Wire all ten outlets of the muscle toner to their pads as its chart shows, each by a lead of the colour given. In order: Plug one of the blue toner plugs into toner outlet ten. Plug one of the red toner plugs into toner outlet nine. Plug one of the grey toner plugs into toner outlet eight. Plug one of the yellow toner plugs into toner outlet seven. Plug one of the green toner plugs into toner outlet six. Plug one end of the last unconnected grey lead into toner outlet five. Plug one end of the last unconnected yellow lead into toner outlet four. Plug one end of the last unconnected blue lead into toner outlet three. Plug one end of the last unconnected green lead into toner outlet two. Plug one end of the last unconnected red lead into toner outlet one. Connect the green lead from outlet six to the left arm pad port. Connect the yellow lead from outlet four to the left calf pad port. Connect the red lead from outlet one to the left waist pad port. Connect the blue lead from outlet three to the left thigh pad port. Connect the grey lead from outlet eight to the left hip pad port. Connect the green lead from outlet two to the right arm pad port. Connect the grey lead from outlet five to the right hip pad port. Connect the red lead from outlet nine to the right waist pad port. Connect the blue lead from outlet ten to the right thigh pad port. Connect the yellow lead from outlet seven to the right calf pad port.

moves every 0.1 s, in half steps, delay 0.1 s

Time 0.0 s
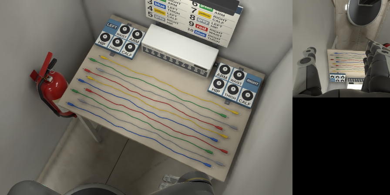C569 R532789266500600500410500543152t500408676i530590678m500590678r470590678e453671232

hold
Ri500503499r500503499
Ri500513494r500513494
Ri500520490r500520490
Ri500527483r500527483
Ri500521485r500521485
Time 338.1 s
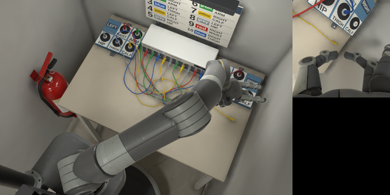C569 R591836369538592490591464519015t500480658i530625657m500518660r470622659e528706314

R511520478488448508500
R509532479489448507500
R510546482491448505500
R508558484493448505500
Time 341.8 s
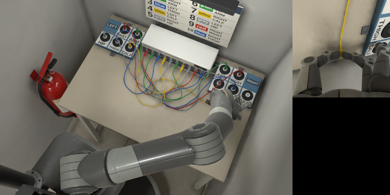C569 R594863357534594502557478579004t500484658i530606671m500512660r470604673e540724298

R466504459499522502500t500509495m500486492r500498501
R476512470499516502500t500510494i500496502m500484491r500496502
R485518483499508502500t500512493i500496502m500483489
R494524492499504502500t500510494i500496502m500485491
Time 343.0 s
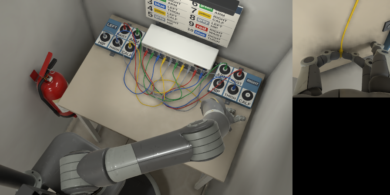C569 R586869348533594496569478569006t500484658i530596676m500513660r470597675e539722300

Rt500495500i500515491r500516491
Ri500516491r500518489
Rt500498500i500515490m500501500r500515489
Ri500513490r500511491
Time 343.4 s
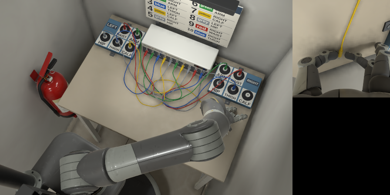C569 R586869348533594496569478569019t500478658i530611668m500520661r470614666e539722300

Ri500509492r500508493
Ri500507494
Ri500505496
Rr500502499
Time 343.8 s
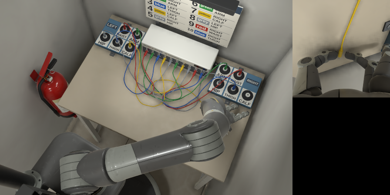C569 R586869348533594496569478569019t500478658i530622659m500520661r470623658e539722300

hold
hold
hold
hold
R499498502494504495500m500499499e498502519
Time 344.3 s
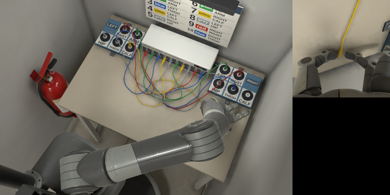C569 R586869348533594496569478569019t500478658i530625657m500520661r470625657e539722300

R497498503485508487500t500502499i500499501m500495498r500498502
R498498506472514480500t500506498i500495504m500491496r500494505
R498498506463520475500t500509496i500491507m500487494r500493506
R498498509459522471500t500501500i500501498m500500501r500502498
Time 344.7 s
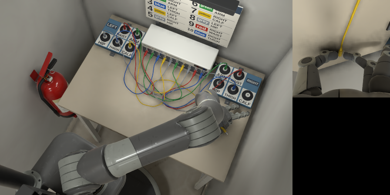C569 R586868348542588480573481566010t500481657i530621660m500514658r470621660e537723310

R496500507459520471500t500498502i500505495m500507504
R498504506470514480500t500496502m500509504
R497504503482508488500t500502501i500503498m500498501
R500502500491504492500t500506500
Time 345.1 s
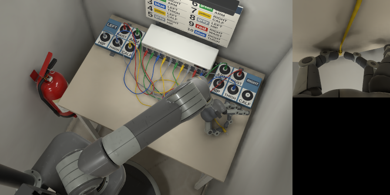C569 R586868348551571453578484560014t500480658i530624657m500517660r470624657e529735334

R500504500t500506500m500495500
Rt500505500m500495500
Rt500501500m500499500
Rt500502498i500497502m500493496r500497502
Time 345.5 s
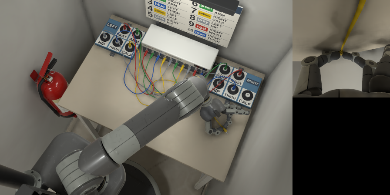C569 R586869348552570451578483560005t500485658i530625657m500513661r470625657e528736335

Rt500507495i500493506m500487491r500493506
Ri500493506m500486491r500493506
Rt500504497i500492506m500492495r500492506
R498498499t500505497i500492506m500490495r500492506
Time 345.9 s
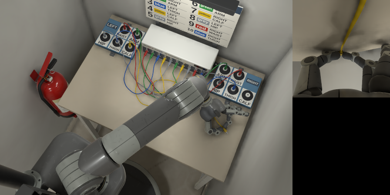C569 R586869348552570451578484560005t500485658i530617663m500513660r470617663e528736335

R498492499i500492506m500489494r500492506
R500482500t500507496i500492505m500488493r500492505
R503462503503502497500t500506496i500492505m500489494r500492505e500472490
R505444507507506495500i500492505r500492505
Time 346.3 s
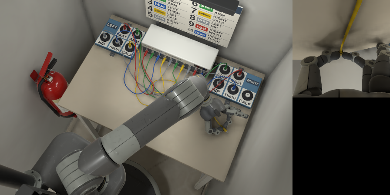C569 R586866348552570451578483560004t500485658i530608669m500512660r470608670e528734335

R507430511513512490500i500492505r500492505
R509420518518518484500i500492504r500493503
R509420523524524481500t500507496i500495502m500488493r500497502
R514424527531530478500t500508495i500497501m500486492r500498501
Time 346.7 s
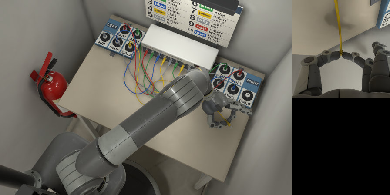C569 R588850352554570454582469548004t500485658i530599675m500512660r470598675e526722332

R517434530535532477500t500510494i500497501m500484490r500497501
R516444531535532477500t500511493m500482489r500499500
R516454531535532477500t500513492m500480487r500499500
R517466532536534475500t500514491m500478485r500498500e487484503
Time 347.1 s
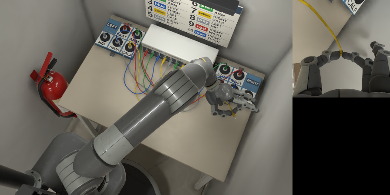C569 R591836358556572459582445517004t500485658i530595676m500512660r470597676e521711332

R517480532537534476500t500514490r500498501
R516490534536532478500t500516490m500476485
R516494534536532478500
R516498531539532478500
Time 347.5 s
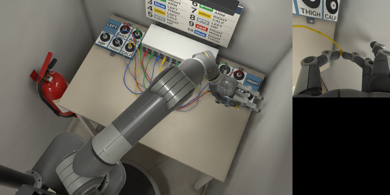C569 R595832366559572465570432478004t500485658i530595676m500512660r470595676e518709333

R517500532541532479500
R519502531539534480500
R517504532539532480500
R520506529539532480500
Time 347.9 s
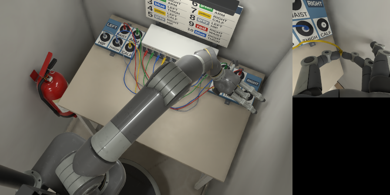C569 R599832373562572471548435442004t500485659i530595676m500512660r470595676e516710337

R523510529540532483500
R527512527541532485500
R528518526542532483500
R528524526541532485500
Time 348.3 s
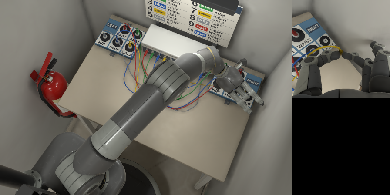C569 R605835380565572477518456412004t500485659i530595676m500512660r470595676e516716341

R531528528543532486500
R532532524543532486500t500517489m500475484
R531532523539528488500
R528530520534524489500
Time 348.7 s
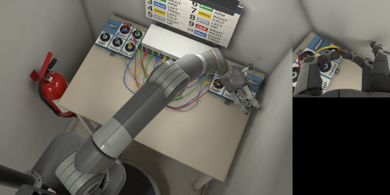C569 R611841385568572483494482402004t500485659i530595676m500511661r470595676e516722344

R519532515526520490500
R512532510518512494500
R506528505510506498500
R503520500
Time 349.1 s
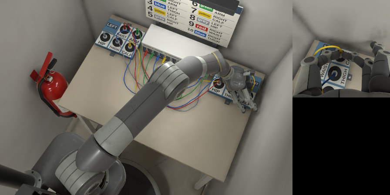C569 R616849388569571486480500402004t500485659i530595676m500511661r470595676e517732347

R500516500501500498500t500515491i500498501m500479487r500498500
R502508501t500511493i500495502m500484491r500496501
R500504500t500510494i500497501m500487492r500498501
Ri500499500
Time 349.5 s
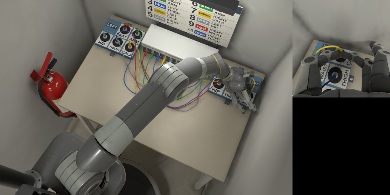C569 R616851388570570486480501402004t500485659i530592677m500511661r470592677e517733348

Ri500502500r500502500
R499500502
hold
hold
R498504499500500497500
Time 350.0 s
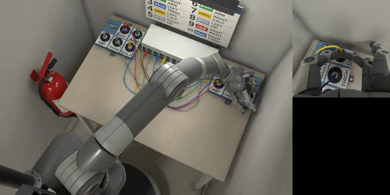C569 R616851388570570486480501402004t500485659i530594677m500511661r470594677e517734348

R498508499501500496500
R497512500502500494500
R498512499501500493500
R498512499501500496500
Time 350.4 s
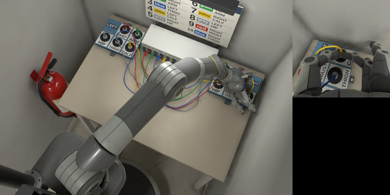C569 R615853388572568487480502402004t500485659i530594677m500511661r470594677e515735351

R500508500
R500508500
R500508500
hold
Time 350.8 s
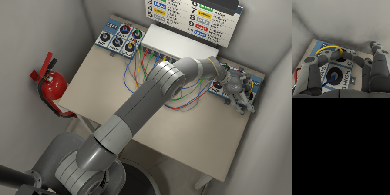C569 R615855388573567487480503402004t500485659i530594677m500511661r470594677e515737351

hold
hold
R500502500
R499506502
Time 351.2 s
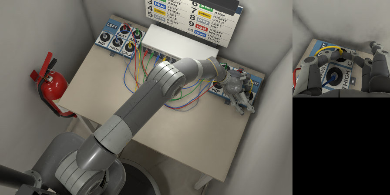C569 R615856388573567487480503402004t500485659i530594677m500512661r470594677e515737351

R497508500
R497510500t500511493i500501499m500484491r500501499
R500510500t500513492m500482489
R500510500t500514491m500480487
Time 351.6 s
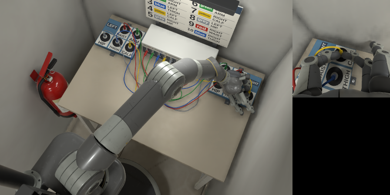C569 R615857388573567487480503402004t500485659i530594677m500512661r470594677e515738351

Rt500515490m500478485
Rt500517489m500476484
Rm500475483
hold
hold
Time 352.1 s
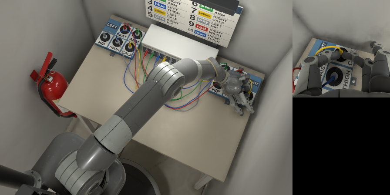C569 R615857388573567487480503402004t500485659i530595676m500512661r470595676e515739352

Rt500512492i500508496m500482488r500508496
R500500500t500502496i500517491m500496495r500517491
Rt500495498i500522487m500506499r500522487
Rt500494498i500522485m500507499r500519487
Rt500494500m500508501r500513490
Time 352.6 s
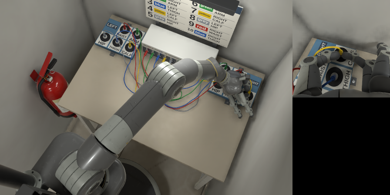C569 R615858388573567487480503402010t500482657i530617663m500515659r470617664e515739351

R501498498500502500500t500495501m500504501r500508493
R507498498499502502500m500501500
R511496496498504506500
R513492497496504507500t500499500i500501499r500503497
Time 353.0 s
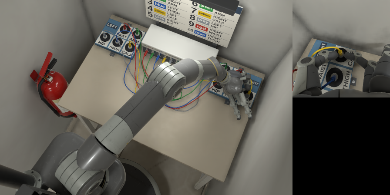C569 R616857388572568486479502402018t500478658i530624658m500519660r470622659e516739351

R513492497496504507500t500505500m500496500r500503497
R508498499t500506500m500495500
R503502500m500495500
Rt500499500m500495500
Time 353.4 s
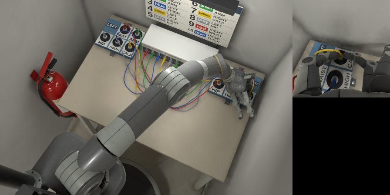C569 R618856388569571483477500403011t500481658i530625657m500515660r470621660e519740348

Rm500499500
Rt500505497i500497503m500491495r500502498
Rt500513493i500493506m500482489r500498501
Rt500518490i500493506m500476483r500495504
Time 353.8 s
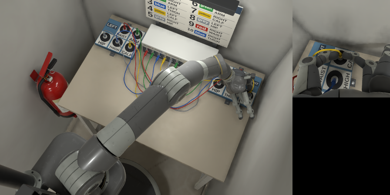C569 R618856388569571483477500403006t500482657i530622659m500511659r470619662e519740348

R500500500i500492506m500476484r500494505
Rt500516491i500492506r500495504
R497506500i500492506r500496503
R494512501t500516490i500492505m500475483
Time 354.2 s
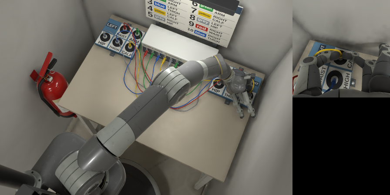C569 R618856388569571483477500403005t500484657i530614666m500512659r470612668e519740348

R494520501i500492505r500497502
R496524502i500493504
R497526500t500516491i500492504
R497528500
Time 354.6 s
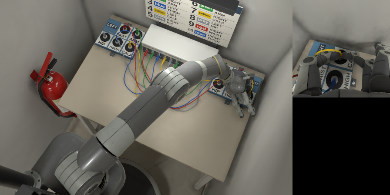C569 R617858388569570483477500403005t500484657i530604672m500512659r470608670e519742348

R497522500i500494503r500499500
Ri500494503
Rr500498501
Rr500495503
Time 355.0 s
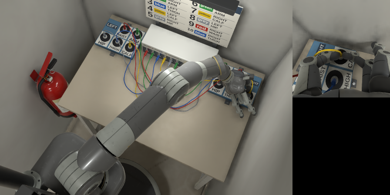C569 R618858388569570483477500403005t500484657i530596676m500512659r470606671e519743349

hold
hold
R498512499t500514492i500502499m500476485r500499500
R500504500t500508496i500513493m500487492r500509494
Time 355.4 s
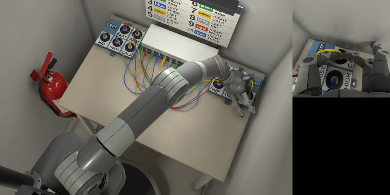C569 R618858388569570483477500403005t500484657i530595676m500512659r470602674e519742348

R500502500t500499500i500517491m500501499r500515490
Rt500495501i500521487m500507501r500516489
Rt500494501i500516489m500507501r500515489
Rt500495501i500511491m500507501r500510492
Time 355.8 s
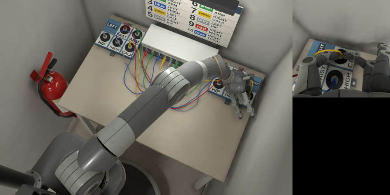C569 R617858388569571483477500403011t500481657i530615665m500516659r470617663e519742348

Rt500496501i500507494m500502500
Ri500504496
Rt500494500m500503500
R497496500t500491500i500503497m500506500
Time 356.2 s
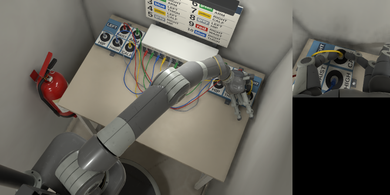C569 R618858388569571483477500403021t500477658i530622660m500520660r470625657e519742348

R493492502t500491500i500505496
R483484505t500493500m500503500
R475474505i500502498
R462458508
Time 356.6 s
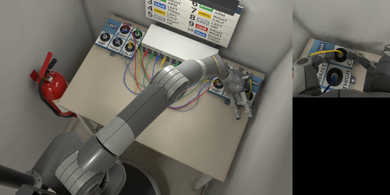C569 R614855388569571483477500403033t500469657i530625656m500525660r470625657e517737349

R453446510499498502500t500499501
R441436509496492502500t500500501
R432434504492486504500t500501501
R424442495491478505500t500503500
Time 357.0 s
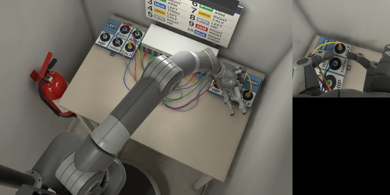C569 R602842390569571486483497402034t500468658i530625657m500525660r470625657e510720349

R418452490489470507500t500504500
R410468486486464507500e464420478
R405482487486462507500e465432479
R402494490491458505500e464440481
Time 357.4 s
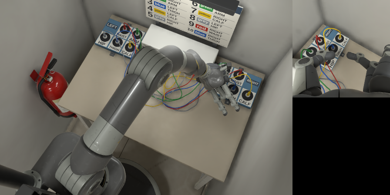C569 R582834387568573498510488401031t500472658i530625657m500525660r470625657e501701345

R402500490496456505500e475448474
R405504490499458504500e507460454
R411502495503458503500e534470440
R416502498510458500500e537480442
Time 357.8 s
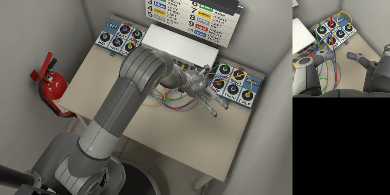C569 R561834386564574519542487410030t500472658i530625657m500525660r470625657e501692336

R413500502514458499500e536488449
R409498503517456495500e540498450
R407494504521454494500
R408494499525454492500
